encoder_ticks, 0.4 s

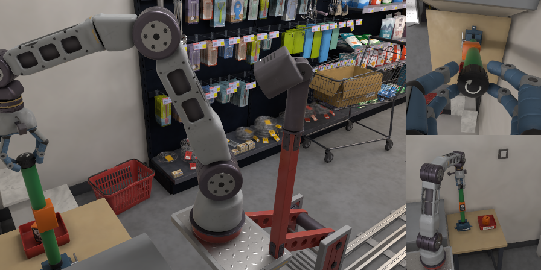R joints 29 15 92 0 72 -35, 740 -251 462, 0 0 -100, 99 12 0, 38, tips 18 -27 147, 18 27 146, -18 27 147, -18 -27 147. Torso joints 410. Camera 770 646 926, -50 -74 -46, -83 56 0
2374,2223,3095,2047,2873,1645,38,18,-27,147,18,27,146,-18,27,147,-18,-27,147,410

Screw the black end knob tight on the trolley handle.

2375,2223,3095,2048,2873,1055,38,18,-27,147,18,26,146,-18,26,147,-18,-27,147,410
